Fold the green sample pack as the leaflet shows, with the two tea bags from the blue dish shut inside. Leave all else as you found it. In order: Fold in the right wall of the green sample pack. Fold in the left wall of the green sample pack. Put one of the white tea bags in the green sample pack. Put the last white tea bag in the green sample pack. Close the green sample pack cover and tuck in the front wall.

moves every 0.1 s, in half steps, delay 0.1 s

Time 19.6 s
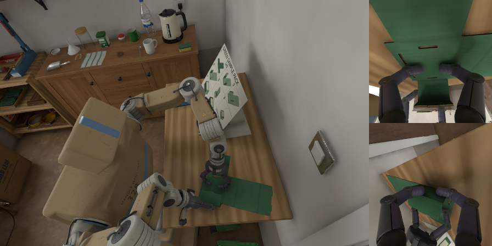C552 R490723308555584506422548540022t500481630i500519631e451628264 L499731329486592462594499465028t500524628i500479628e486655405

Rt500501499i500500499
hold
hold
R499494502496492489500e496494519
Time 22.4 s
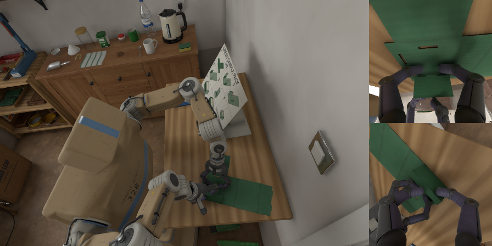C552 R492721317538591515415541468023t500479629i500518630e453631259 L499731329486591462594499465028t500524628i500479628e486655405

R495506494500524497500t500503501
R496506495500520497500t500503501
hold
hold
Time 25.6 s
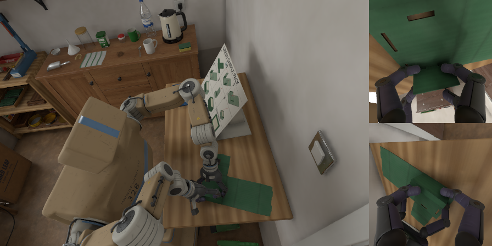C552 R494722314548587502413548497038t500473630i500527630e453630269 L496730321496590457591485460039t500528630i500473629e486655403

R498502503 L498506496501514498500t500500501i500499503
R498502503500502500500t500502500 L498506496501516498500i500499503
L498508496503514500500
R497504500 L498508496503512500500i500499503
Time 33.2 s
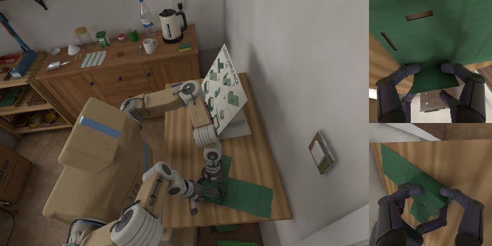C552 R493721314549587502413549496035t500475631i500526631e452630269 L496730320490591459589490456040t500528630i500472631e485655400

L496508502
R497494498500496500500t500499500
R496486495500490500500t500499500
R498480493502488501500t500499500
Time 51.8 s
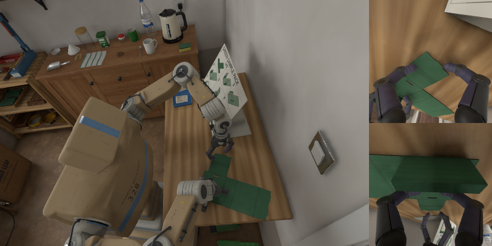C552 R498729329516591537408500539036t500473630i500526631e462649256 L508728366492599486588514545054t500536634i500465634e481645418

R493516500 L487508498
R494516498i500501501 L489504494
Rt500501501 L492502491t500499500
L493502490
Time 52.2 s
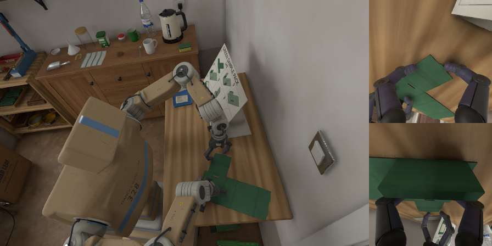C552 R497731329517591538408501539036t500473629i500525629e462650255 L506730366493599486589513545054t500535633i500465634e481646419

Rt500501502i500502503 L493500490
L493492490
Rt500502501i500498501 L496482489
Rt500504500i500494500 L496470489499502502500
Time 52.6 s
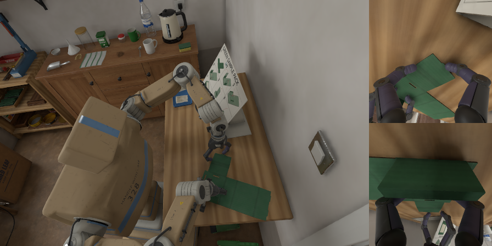C552 R497731329517591538408501539036t500473629i500525629e462650255 L505729365492599486588513545056t500538634i500465634e481646418

Ri500494499 L495460486t500496499
Rt500504500 L492454481t500495499
Rt500503501i500498501 L490454477t500494499
R494510498502500501500t500501502i500501502 L490468483t500494499
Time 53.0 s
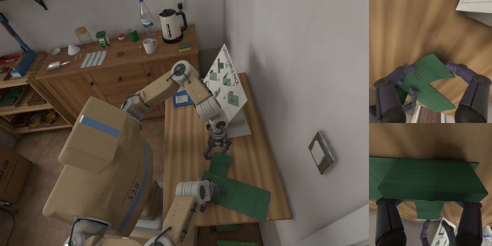C552 R497731329517591537408501539028t500475627i500520627e462650255 L505721363492599486588514545056t500537634i500465634e480642417

Ri500502502 Lt500494499
Rt500500502i500503502
Rt500499502 Lt500501500
Ri500504503 L499500502t500503500
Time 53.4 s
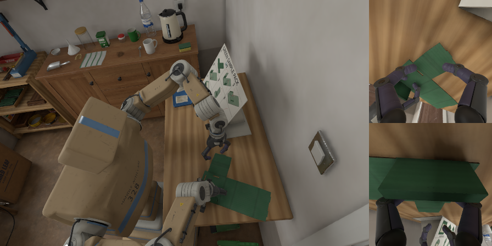C552 R497731329517591538408501539028t500476627i500520627e462650255 L504719361492599486588514545050t500531633i500465634e479640415

L505518514
L511536526500502500500t500502500
L509540522
Rt500498503i500505503 L504538511
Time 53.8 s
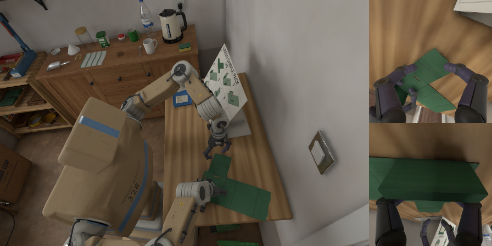C552 R497731329517591538408501539028t500476627i500520627e462650255 L506724365491599486589514544053t500535633i500465634e480642417

L499528502
L497518500
L495508496
L493502492
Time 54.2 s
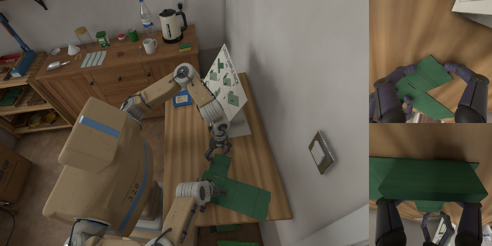C552 R497731329517591538408501539028t500476627i500520628e462650255 L506730365491599486589514544053t500535633i500465634e481646418

L491500488e501496488
L492498487t500500501
L492490487
L494480488
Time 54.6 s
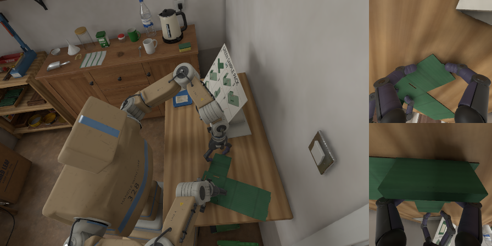C552 R497731329517591538408501540028t500476627i500520628e462650255 L506730364492599486588514545056t500537633i500465634e481646417

L494470488t500496501
L494462485
L490454480t500495500
L490454477t500494499
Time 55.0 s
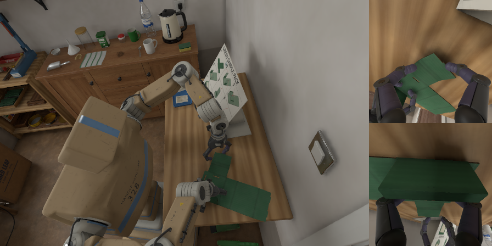C552 R497731329517591538408501540028t500476627i500520628e462650255 L505724363492599486588514545056t500538635i500465634e480643417

L490468483
Lt500495498
L496496495t500495498
hold
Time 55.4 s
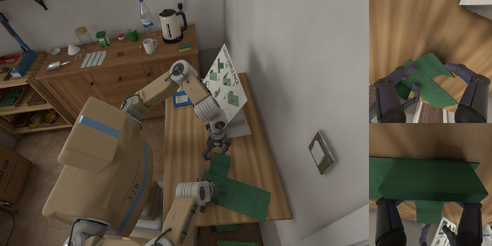C552 R497731329517591538408501540028t500476627i500521628e462650255 L504719360492599486589514544054t500536634i500465634e479640415

hold
hold
L490480483
L484462468499502502500e490476473
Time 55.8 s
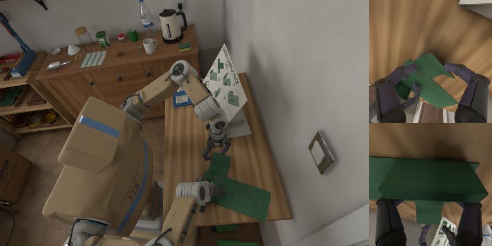C552 R497731329517591538408501540028t500476627i500521628e462650255 L504719360492599486589514544053t500535633i500465634e479640415

L480458457490506503500e490478483
L478466456481510506500
L477472458476512505500t500499500
L477478458476512505500
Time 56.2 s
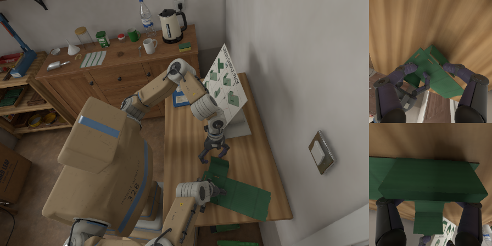C552 R497731329517591538408501540028t500476627i500521628e462650255 L501711351488597478590520538051t500532633i500465634e477636413

L475484456480512507500
L478490459482512507500t500500499
L485494474489508504500t500501500
L493498490
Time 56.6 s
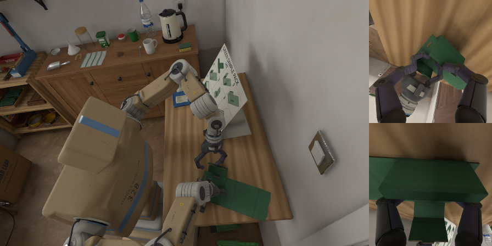C552 R497731329517591538408501540028t500476627i500521628e462650255 L496708342482592466592528527051t500533632i500465634e479639414

L497498498
Lt500501501
hold
Lt500501501
Lt500501501
L498500499t500502501
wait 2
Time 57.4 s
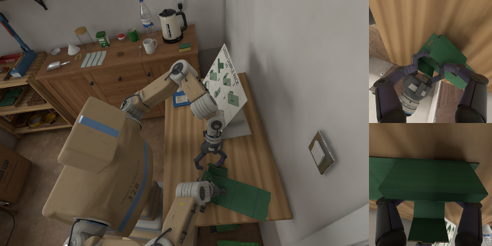C552 R497731329517591538408501540028t500476627i500521628e462650255 L496708342482592465592529527053t500534633i500465634e479639414

hold
L508510523509498494500
L520524547520496490500
L530540557528498489500
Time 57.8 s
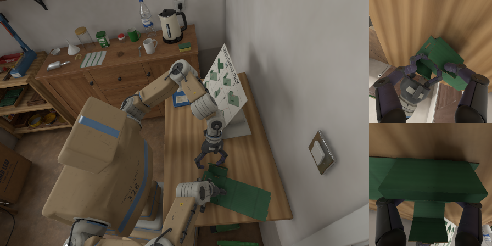C552 R497731329517591538408501540028t500476627i500521628e462650255 L497710345484594469592525529054t500536634i500465634e479639414

L535550554532502491500
L528546539526508495500
L521538526521510496500t500499500
L516534519518512496500
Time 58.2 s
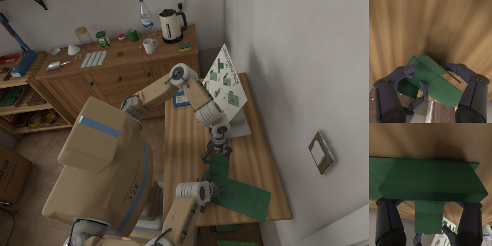C552 R497731329517591538408501540028t500476627i500521628e462650255 L504720355488599488594515530054t500536634i500465634e479639408

L515532516516512495500
L515532514512512491500
L513530512504510488500
L509524512504508485500
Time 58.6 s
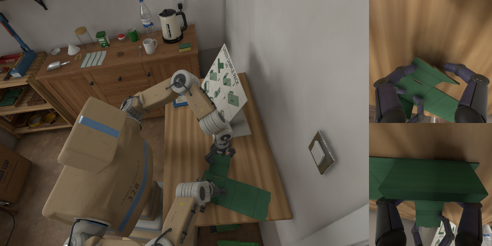C552 R497731329517591538408501539028t500476627i500521628e462650255 L508727359492600499597508522053t500535634i500465634e480641402

L504516508503506482500t500500499
L500508503503504480500i500502500e496492505
L499506502504500478500i500503501
L499506502504498478500i500504502
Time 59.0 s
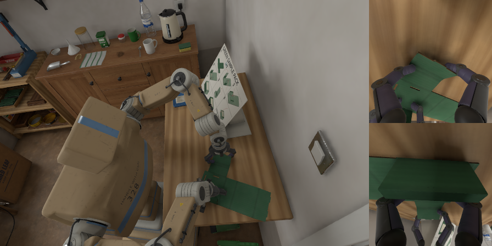C552 R497731329517591538408501540029t500476628i500521628e462650255 L509730360505600501598495519056t500535633i500463632e480640404

L499506502505500476500
L498506499504504475500i500504503
L498504499504510475500t500499500i500504504
L500502497504512475500i500504505
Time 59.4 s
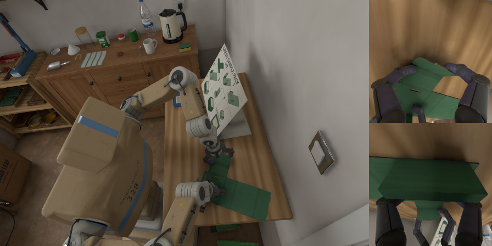C552 R497731329517591538408501540029t500476628i500521628e462650255 L509729360519598503597481517054t500536633i500465631e479638404

L501502498504512475500t500498500
L502504497502514477500i500503506
L502504497503518480500i500502506
L502504497502518481500
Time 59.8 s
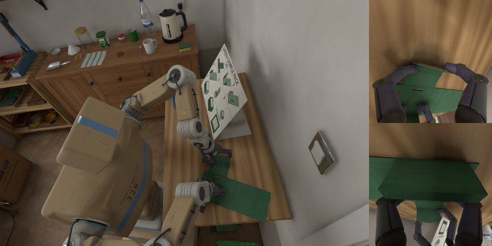C552 R497731329517591538408501540029t500476628i500521628e463651255 L509728359533594502594467507052t500535634i500467632e478636404

L502504497502518481500t500499499i500501506
L502506494502522484500i500500506
L502508494501526488500
L500508493499524492500i500498505
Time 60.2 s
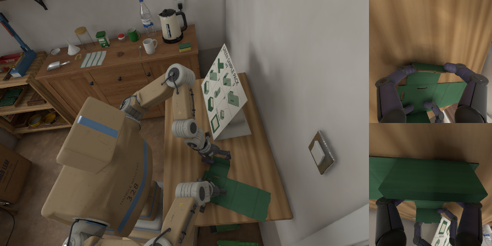C552 R497731329517591538408501540029t500476628i500521628e463651255 L508727358540591497591459492049t500535633i500469633e477635404

L498508493498520496500i500497505
L492506491501516508500i500495504
L487506490504514518500i500494504
L482504491506510522500i500492504
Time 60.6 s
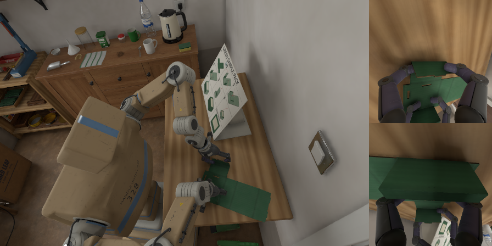C552 R497731329517591538408501540029t500476627i500521628e462650255 L507727356536593492591464480047t500535633i500472635e477635407

R494510501499500502500 L479500494506508522500i500490503e499498492
L478498496506508522500i500489502
L480498497506510522500i500490501
L485500496505510524500i500497498
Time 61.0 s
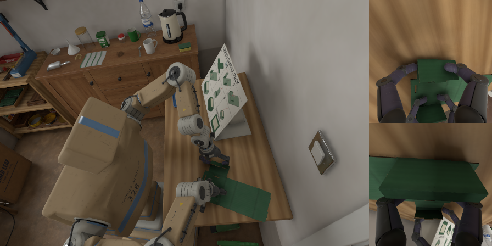C552 R497731329517591538408501540029t500476627i500521628e462650255 L503727355520598495594479473056t500536633i500463637e477635406

L490500497506512525500i500502497
L490500497509514524500i500504497
L491500498509514524500i500503498
L494504501509510524500t500499501
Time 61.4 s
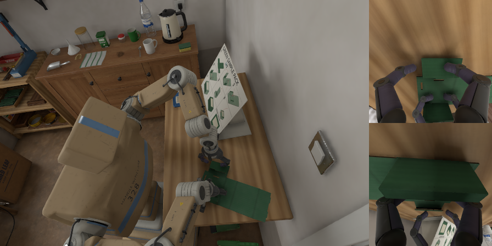C552 R497731329517591538408501540029t500476628i500521628e462650255 L501727355503600499593497464054t500535632i500464634e478636402

L499508504509508522500
L499506504505504514500
hold
hold
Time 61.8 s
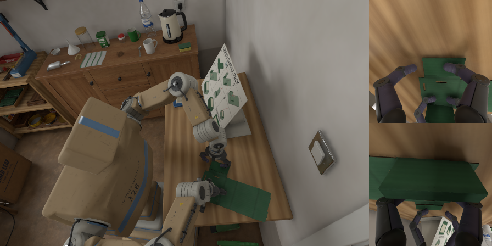C552 R497731329517591538408501540029t500476628i500521628e462650255 L502728355491599504591510460052t500534633i500465634e478638396

hold
Lt500500502
L496494502500500497500t500490498i500511497
L496482505498502489500t500489497i500513497
